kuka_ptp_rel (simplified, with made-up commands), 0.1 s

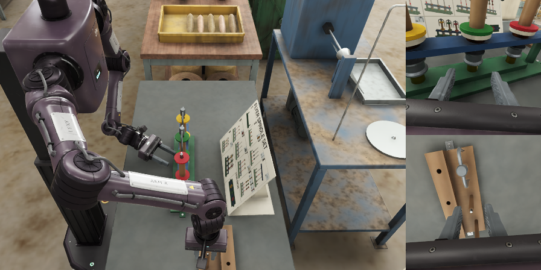R joints 95 66 -124 83 -61 6 22, 458 -458 190, -1 0 -100, -100 9 1, 35. L joints 8 25 -102 73 69 -2 -137, 325 26 56, 88 -41 -24, -42 -91 1, 55. Torso joints 872. Base. Camera 424 -877 1124, 3 70 -72, 100 -3 2

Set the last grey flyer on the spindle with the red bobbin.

R: PTP_REL {A1 -1.27, A2 -0.56, A3 -0.37, A4 -3.61, A5 1.39, A6 1.90, A7 -3.38}
